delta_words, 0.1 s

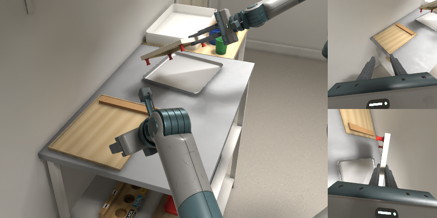R 115 686 1429, -86 48 20, -32 -80 51, 16. L -100 664 777, -43 68 59, 81 0 59, 54. Base. Camera 1726, 0 58 81, 100 0 0

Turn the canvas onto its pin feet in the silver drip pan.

R right 10 down 9 away 25 tipaway 7 ccw 2 close 16 L right 0 B500500500
